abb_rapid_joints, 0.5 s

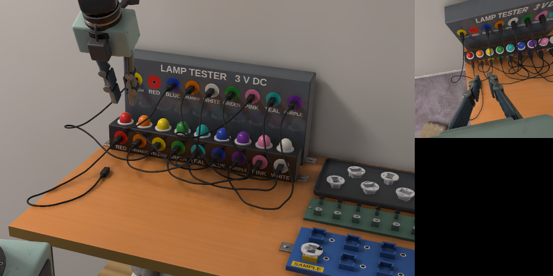R joints 17 30 14 104 -21 22 20, 632 -72 179, 43 -7 -90, -15 -99 0, 22. Torso joints 376. Camera -472 -319 610, 90 7 -42, 9 -100 2
MoveAbsJ [17.1,30.0,13.5,104.2,-20.8,21.6,19.6], vmax, fine, tool0;
g_MoveTo 22.0;
Set_torso [376.2];

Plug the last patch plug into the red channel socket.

MoveAbsJ [5.8,32.1,4.8,114.1,-25.6,9.5,27.9], vmax, fine, tool0;
